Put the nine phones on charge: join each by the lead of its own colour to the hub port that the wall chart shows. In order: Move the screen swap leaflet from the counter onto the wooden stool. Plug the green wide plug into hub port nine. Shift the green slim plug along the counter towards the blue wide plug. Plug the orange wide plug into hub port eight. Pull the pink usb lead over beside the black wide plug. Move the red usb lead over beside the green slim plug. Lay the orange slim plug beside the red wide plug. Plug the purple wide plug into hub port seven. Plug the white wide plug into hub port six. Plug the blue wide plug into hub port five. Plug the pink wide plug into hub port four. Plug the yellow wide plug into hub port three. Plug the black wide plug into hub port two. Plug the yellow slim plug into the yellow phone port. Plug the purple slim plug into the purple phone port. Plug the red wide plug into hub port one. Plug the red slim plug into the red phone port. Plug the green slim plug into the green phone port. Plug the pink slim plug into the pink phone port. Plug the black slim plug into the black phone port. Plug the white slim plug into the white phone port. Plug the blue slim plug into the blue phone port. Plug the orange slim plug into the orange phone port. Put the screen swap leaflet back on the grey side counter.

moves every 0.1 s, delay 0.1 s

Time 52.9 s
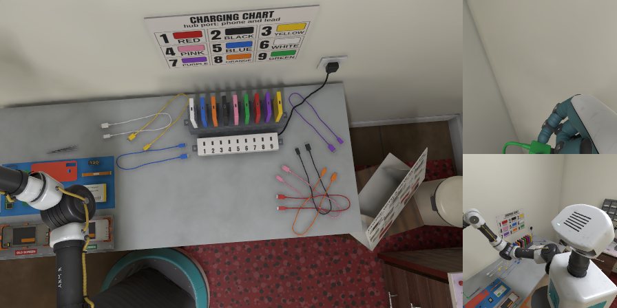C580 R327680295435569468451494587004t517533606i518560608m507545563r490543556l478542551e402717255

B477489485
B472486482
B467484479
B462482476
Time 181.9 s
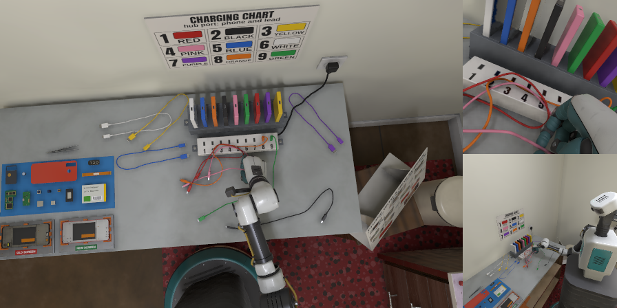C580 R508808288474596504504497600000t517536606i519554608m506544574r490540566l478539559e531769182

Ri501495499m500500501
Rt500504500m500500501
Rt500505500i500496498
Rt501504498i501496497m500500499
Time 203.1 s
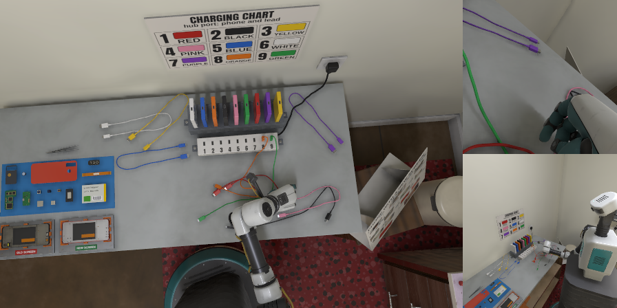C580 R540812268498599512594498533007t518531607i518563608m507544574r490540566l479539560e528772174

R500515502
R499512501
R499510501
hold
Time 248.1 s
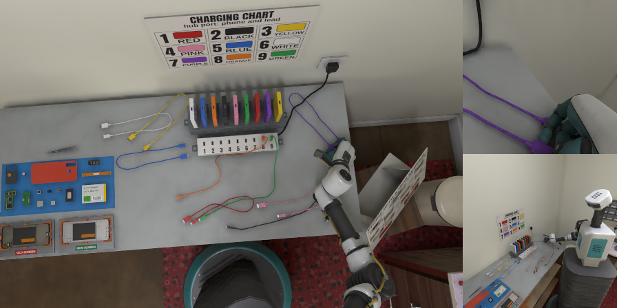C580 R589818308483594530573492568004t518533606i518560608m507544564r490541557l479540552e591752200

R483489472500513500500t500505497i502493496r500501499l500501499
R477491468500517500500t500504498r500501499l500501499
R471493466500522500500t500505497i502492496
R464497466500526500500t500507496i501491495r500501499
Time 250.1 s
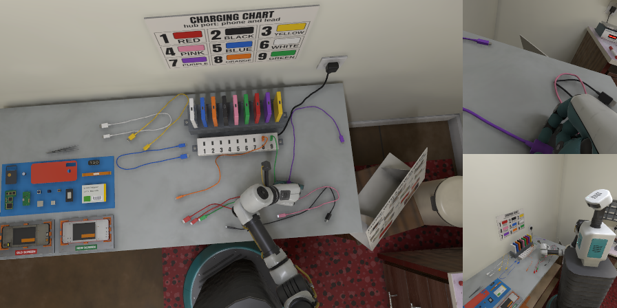C580 R549819276513594531598492484004t518533605i518560608m507545563r490543556l478542550e544774190

hold
hold
hold
hold
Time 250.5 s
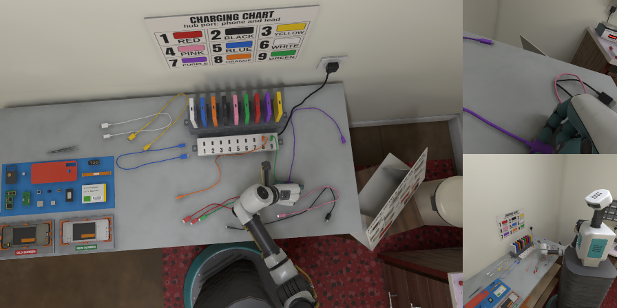C580 R549819276513594531598492484004t518533605i518560608m507545563r490543556l478542550e544774190

Rt500505497i502493496
hold
Rt500504498i501494497
R499502500501500500500t500502499i500497499
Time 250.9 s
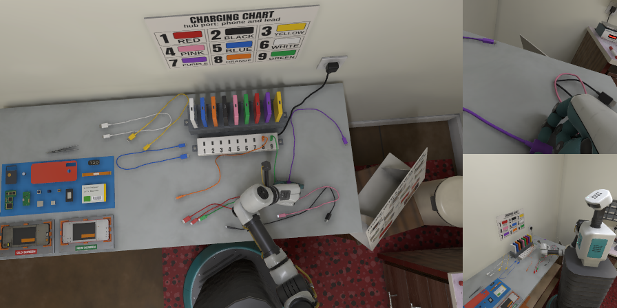C580 R549819276513594531598492484004t518534605i519560608m507545563r490543556l478542550e544774190

R499501499t500499500i499501500
R499496497501500499500t500497500i499503500
R498489496t500495501i499505500
R497482494
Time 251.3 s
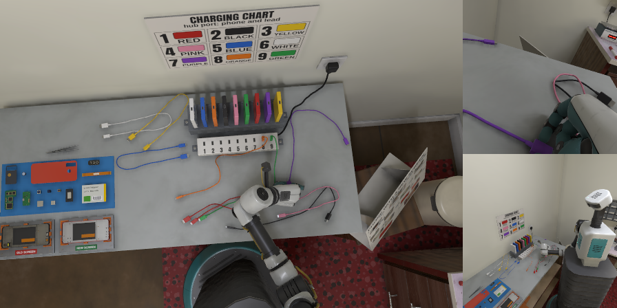C580 R549818275513594532598491484007t518532605i518563608m507545563r490543556l478542550e545774189

R497479493m500499504r500498502l500499501
R497479493497496502500t499499500m500498507r500498506l501498505
R498480494493491503500i500500499m500498507r500499505l500498504
R500485496488484505500m500500506r500499504l501499506
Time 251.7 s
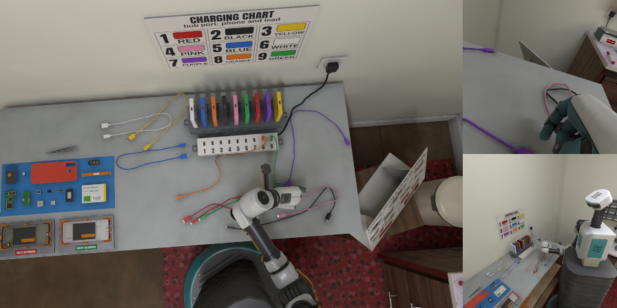C580 R548809272510595530599493488011t518528606i517566608m507543568r490541559l478540553e546774187

R501490499483477507500m499501505r500500502
R502493500480472508500r500500502l501499504
R502493500479470508500r500500502l500500502
R501493499479470508500m500500501r500500502
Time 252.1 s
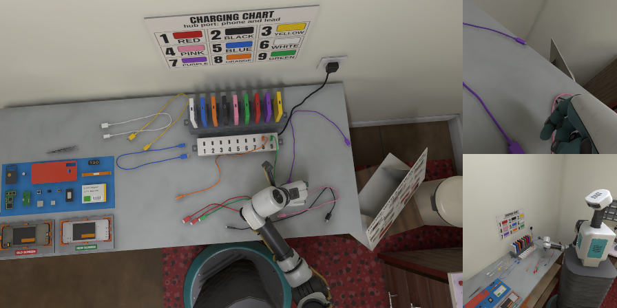C580 R548805271494600506597504523012t517528606i517566608m506543573r490540563l479539558e556772189

R500493498479470508500r500500502l500500501
R498494497479470509500r500500502
R498494496480470509500
R498495496481470510500
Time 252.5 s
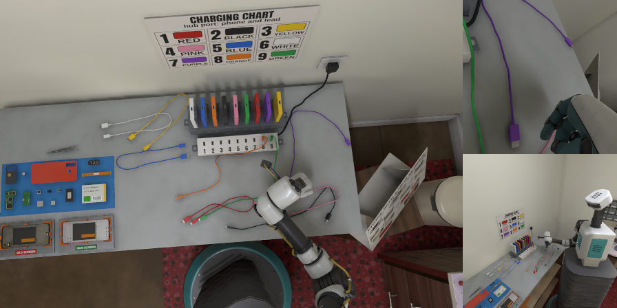C580 R548801269487595471577528557012t517528606i517566608m506543574r490540565l479539560e570766196

R498496496482469511500
R498497496484469512500
R498498496486469514500
R499500496488468516500
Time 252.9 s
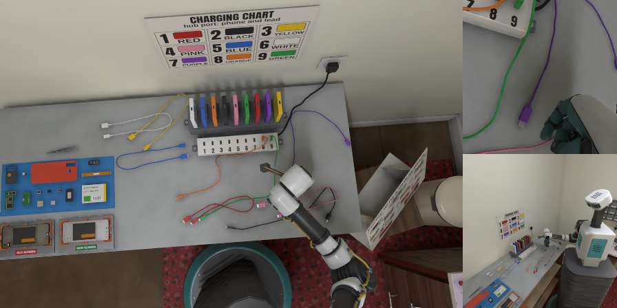C580 R548799266492582444540554574012t517528606i517566608m506543574r490540566l479539560e582757204

R499502496491468518500
R500503497493469519500
R500503498495470520500
R500503501497470522500
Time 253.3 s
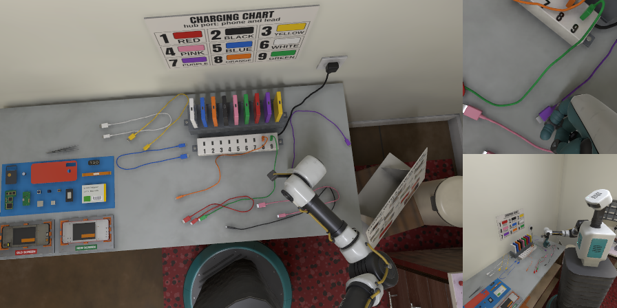C580 R548799264501573432489568573012t517528606i517566608m506543574r490540566l479539560e591747209

R501503504499470523500
R502503510501471523500
R502502515503472524500
R502501521506473525500
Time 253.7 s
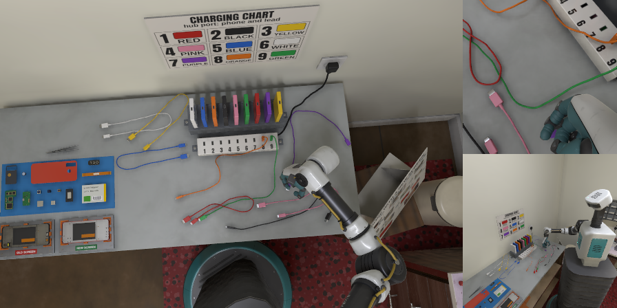C580 R549800267506574433439556556012t517528606i517566608m506543574r490540566l479539560e594741213

R503501527508474525500
R503501529510476526500
R502502528511477526500
R501506520511481523500
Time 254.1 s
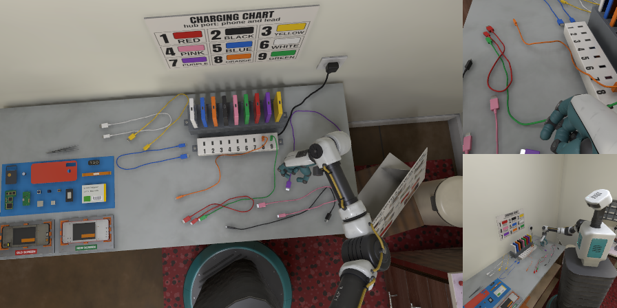C580 R551800279499583444408521533012t517528606i517566608m506543574r490540566l479539560e586743221

R498511509509486518500
R498516498505491511500
R498518492502496504500
R498514492
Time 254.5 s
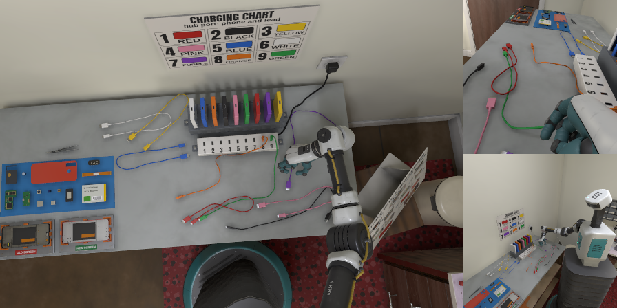C580 R550805282489587452401497516012t517528606i517566608m506543574r490540566l479539560e576743229

hold
R500501499
hold
R500501499
R500508495500503500500
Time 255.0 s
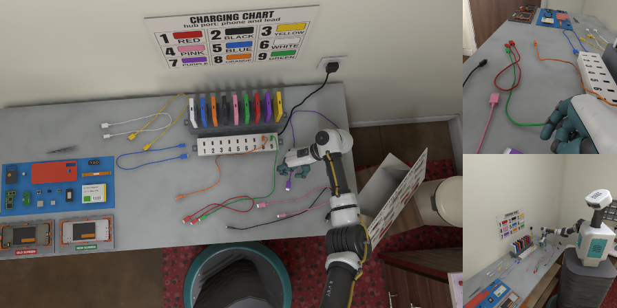C580 R550808281489587452401497516012t517528606i517566608m506543574r490540566l479539560e576745228

R499517491501505500500
R499521489501506500500
R499519489500505500500
R499516491500504499500
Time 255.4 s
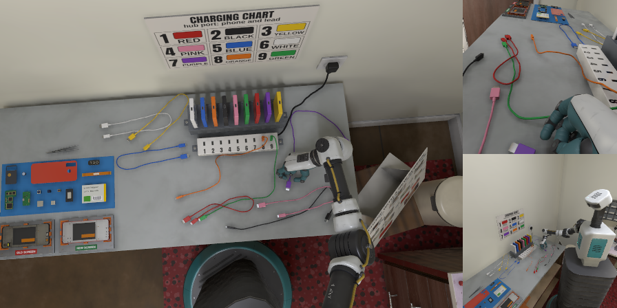C580 R550814278486587453403497523012t517528606i517566608m506543574r490540566l479539560e578746224

R498513493
R498510494500500500500
R498508496
Rt500500501
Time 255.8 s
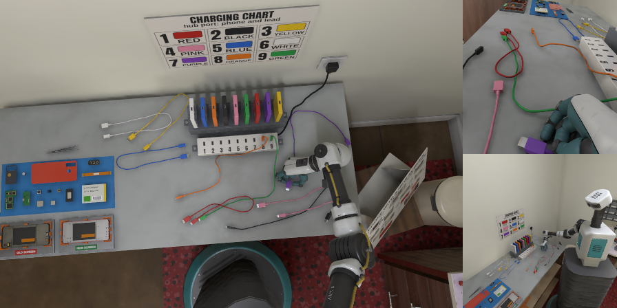C580 R549819275486587454403497525011t518528605i517566608m506543574r490540566l479539560e578748221

R498505497t500502501i501497500
Rt500504502i501496501
Ri500496501
Ri500495500
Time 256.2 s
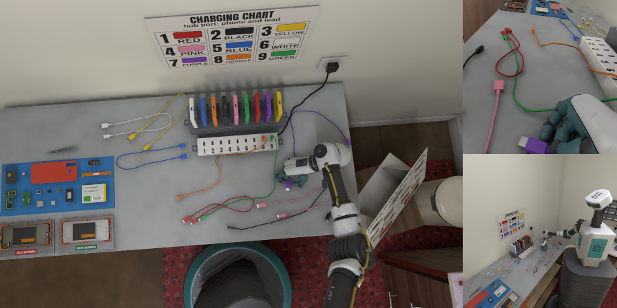C580 R549819275486587454403497525008t519530605i518563608m506543574r490540566l479539560e578748221

Rt499502501i500495500
R499505498i500495500
Rt499499500i500499499
Rt499505498i501495497m500500498r500500498l500500498
Rt500510496i502491495m500500497r500500497l501500497
Rt500511496i502490495m500500497
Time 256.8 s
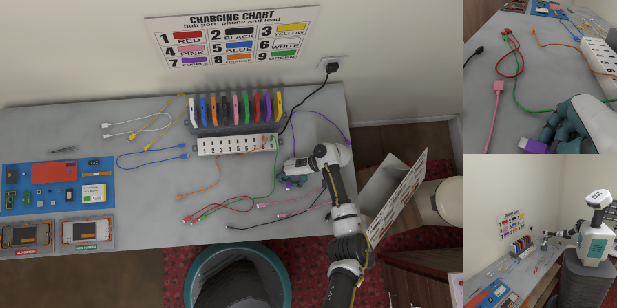C580 R549819275486587454403497525005t519532605i518560607m506543574r490540565l479539559e578749221

Rt500511496i502489495m500500497r500500497l501501497
Ri502488495m500500497r500500497
Rm500500497l500500498
Rt499511495m500500497r500500497l500500498
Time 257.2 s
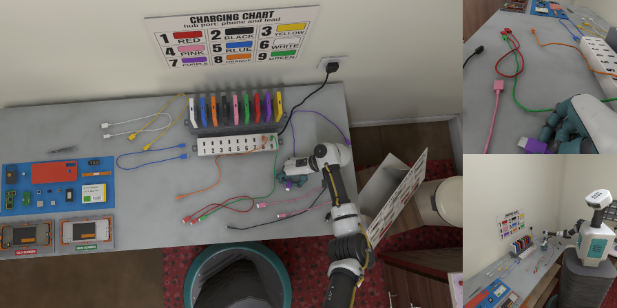C580 R549819275486587454403497525004t520533605i519560607m506543569r490540561l479540555e578749221

hold
Rm500500497r500501497l500501498
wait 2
R499499498i501488494m500501498r499501499l500501498
R499491498
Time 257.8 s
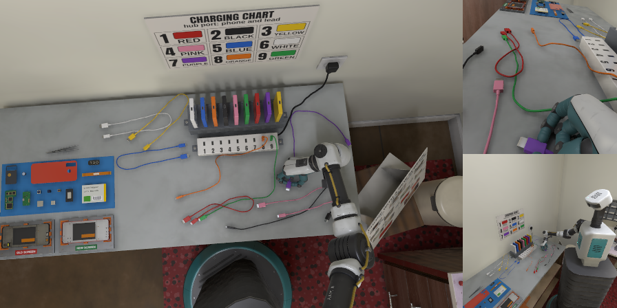C580 R549819275486587454403497525004t520533606i519560608m506543565r491541557l479541553e578749221

R499480498t500510495i501489494r499501499
R499470497t500506497i501492496m500501499r500501499
R499460492498497502500t500504498i501494497r500502499
R498452485495493504500
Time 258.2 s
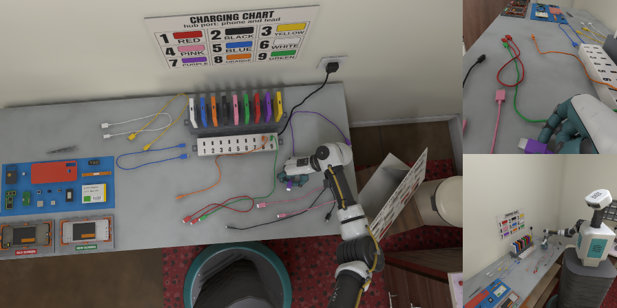C580 R549812274486587454403497525004t519533606i518560608m506545563r490542556l478541551e585745219

R499445483493491504500t500505497i501493496
R500439486492491504500t500507497i502492496
R502436491493492504500t500508496i502491495
R503435496494493503500t500509495i502490494
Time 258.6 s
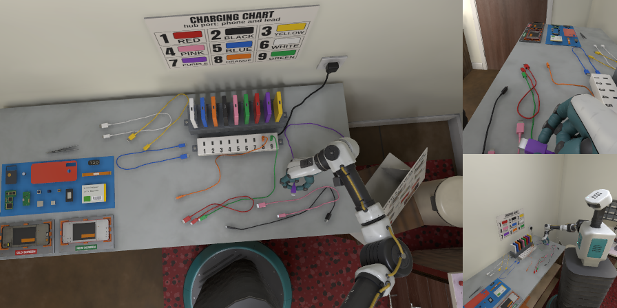C580 R549789268487583445401494514005t519533606i518560608m506545563r490543556l478541551e596732219

R504434500495494502500t501511494i502489493
R503434502495495502500i502488493
R501435502496496502500
R499435502498497501500
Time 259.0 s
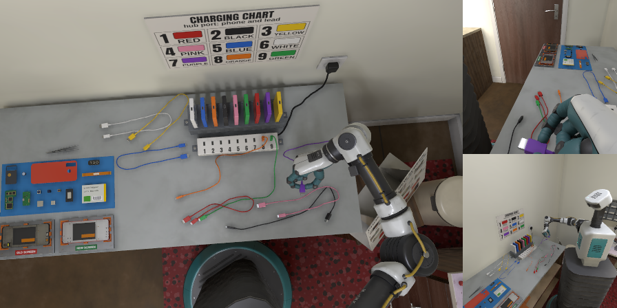C580 R550761268490578438401491505004t519533606i519560608m506545563r490543556l478541551e602715224

R495434502499498501500
R490435501499499502500
R485437499500500503500
R481438499501501503500
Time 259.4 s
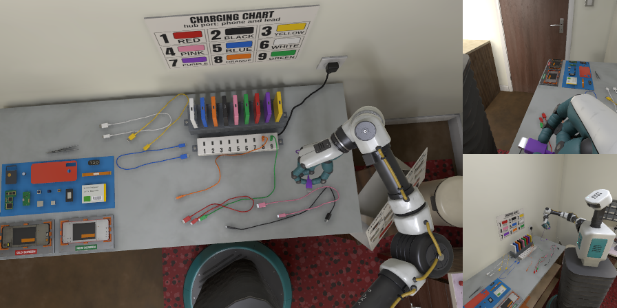C580 R549733268490577437401489502004t519533606i518560608m506545563r490543556l478541551e603704227

R475439498502502504500
R471440497503503504500
R465445497504504504500
R459449497504504505500
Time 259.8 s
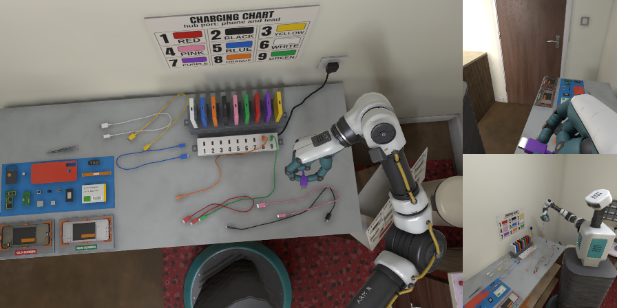C580 R539706268485579440401485504004t519533606i518560608m506545563r490543556l478541551e599704231

R451456497503504506500
R445464497503505505500
R440474497503505504500
R436480497503505505500
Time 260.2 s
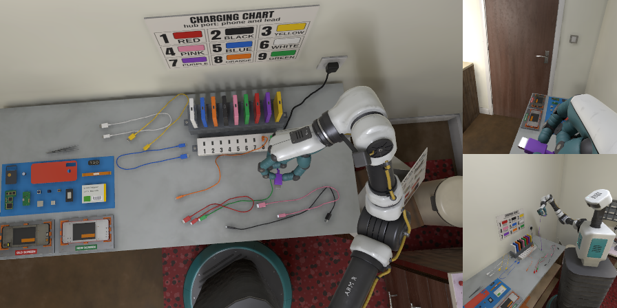C580 R520688267477581446403478509004t519533606i518560608m506545563r490543556l478541551e583710243

R435487497503505505500
R434491497503506504500
R434495497503506504500
R434498498503506505500
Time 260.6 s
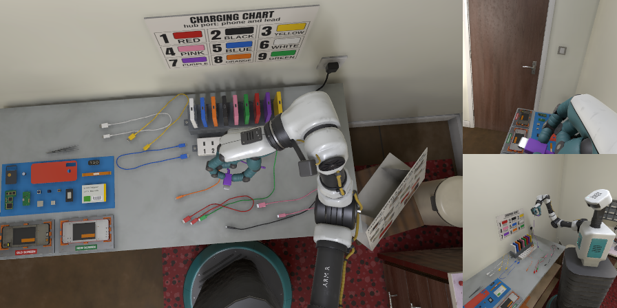C580 R493681267468581451405472515004t519533606i518560608m506545563r490543556l478541551e557716252

R435501500502507505500
R434504500502507504500
R433507501502508504500
R434510502502508504500
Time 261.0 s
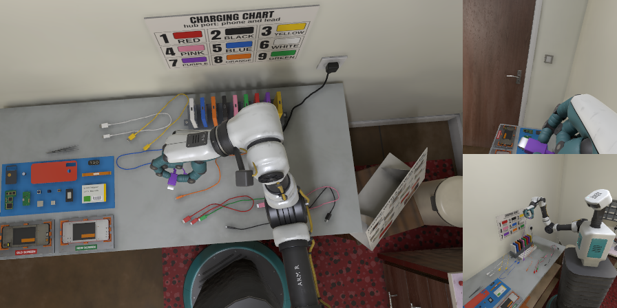C580 R465680268459580456409466522004t519533606i518560608m506545563r490543556l478541551e527721252

R435512503502509504500
R435513503502509504500
R435514503503510503500
R437516503503510502500
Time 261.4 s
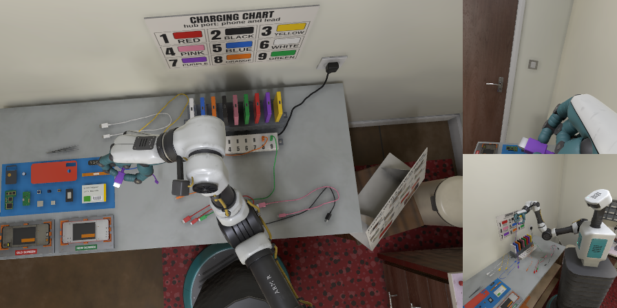C580 R434684270449578464415459533004t519533606i518560608m506545563r490543556l478541551e495723238

R458524502503510499500
R487535502502511496500
R514546502501512493500t500510495i502489494
R531551501500511492500t499506497i501492496
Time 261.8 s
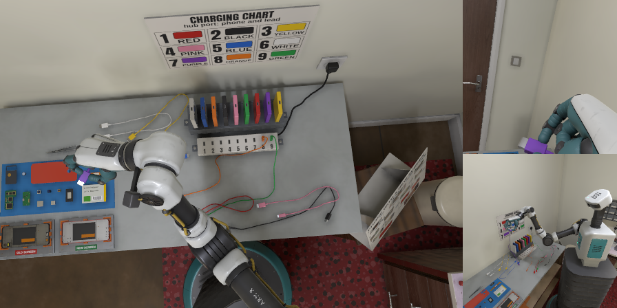C580 R420695272446580474420460545004t519533606i518560608m506545563r490543556l478541551e486730227

R538553501500511491500
R540554501500511490500t500508496i502491495
R541552500500511489500t500509495i502490494
R542551500499511489500t500511494i502489493
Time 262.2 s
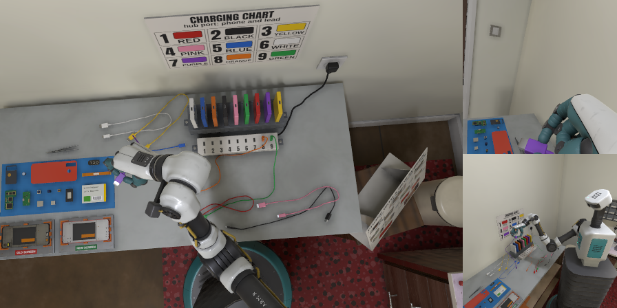C580 R436717273453587482424471558004t519533606i518560608m506545563r490543556l478541551e494746219

R543549501500512489500i502488493
R544548501500512489500
R546547501501513488500t501511494
R547545502501514487500
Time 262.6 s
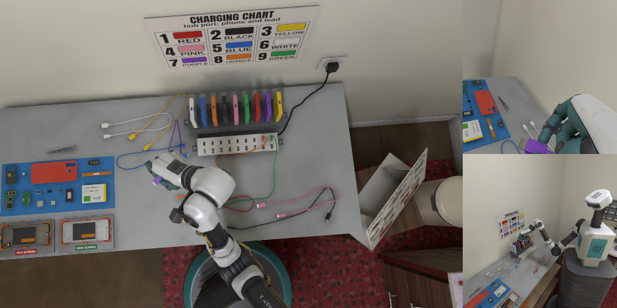C580 R453735273463592488431481569004t519533606i518560608m506545563r490543556l478541551e501756213

R547544503502515486500
R546543504502515486500
R547544505501516484500
R547543507501517482500
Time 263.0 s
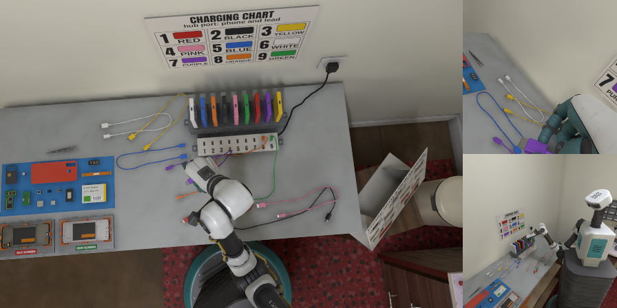C580 R474754275479598496444491583004t519533606i518560608m506545563r490543556l478541551e513765204

R546542510501517479500
R545541513501517477500
R544539518502518474500
R542538523505518471500
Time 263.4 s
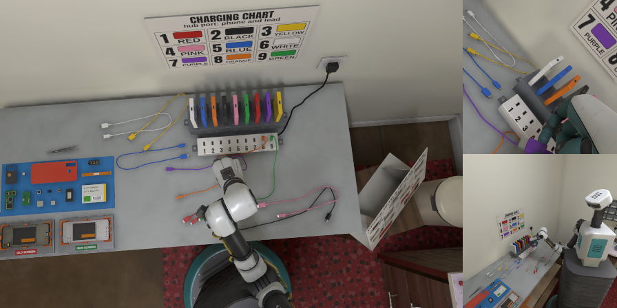C580 R495771279507600499466504594004t519533606i518560608m506545563r490543556l478541551e521770197

R535534527509516469500
R528530530513514469500
R521524533517510469500
R517521534520507469500
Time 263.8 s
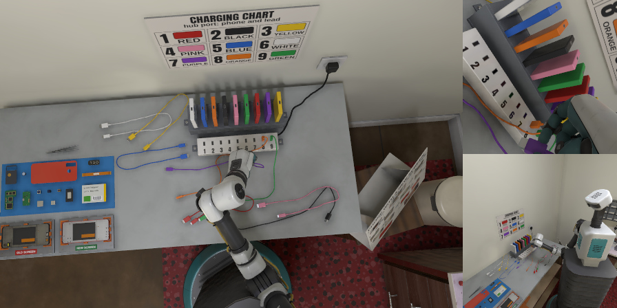C580 R513785290548588502491502600004t519533606i518560608m506545563r490543556l478541551e521770197

R513519533521504470500
R509519531519501473500
R504520527507499481500
R500520524491499491500
